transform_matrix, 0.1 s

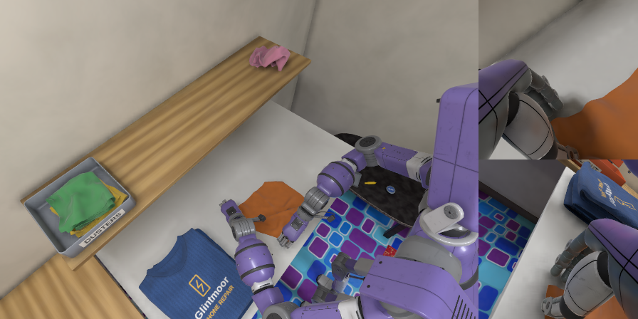R 338 93 798, 1 10 -99, 8 99 10, 28, tips 15 25 125, 21 68 126, 4 69 125, -12 69 122. L 586 150 800, 9 -17 -98, -95 28 -14, 50, tips 15 -14 125, 21 -79 125, 4 -80 125, -12 -80 122. Base. Camera 305 451 1826, 36 -42 -83, -76 -65 0
right matrix: -0.997 0.081 0.007 0.338 0.081 0.991 0.103 0.093 0.001 0.103 -0.995 0.798; gripper: 0.028; thumb: 0.015 0.025 0.125; index: 0.021 0.068 0.126; middle: 0.004 0.069 0.125; ring: -0.012 0.069 0.122
left matrix: -0.300 -0.950 0.091 0.586 -0.944 0.282 -0.171 0.150 0.136 -0.137 -0.981 0.800; gripper: 0.050; thumb: 0.015 -0.014 0.125; index: 0.021 -0.079 0.125; middle: 0.004 -0.080 0.125; ring: -0.012 -0.080 0.122
base: 0.000 0.000 0.000

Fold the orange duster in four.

right matrix: -0.997 0.073 -0.003 0.338 0.072 0.992 0.104 0.093 0.010 0.103 -0.995 0.799; gripper: 0.029; thumb: 0.016 0.025 0.125; index: 0.021 0.068 0.125; middle: 0.004 0.068 0.125
left matrix: -0.292 -0.952 0.092 0.586 -0.947 0.274 -0.170 0.150 0.136 -0.137 -0.981 0.801; gripper: 0.033; thumb: 0.015 -0.025 0.124; index: 0.021 -0.068 0.125; middle: 0.004 -0.069 0.125; ring: -0.012 -0.069 0.122
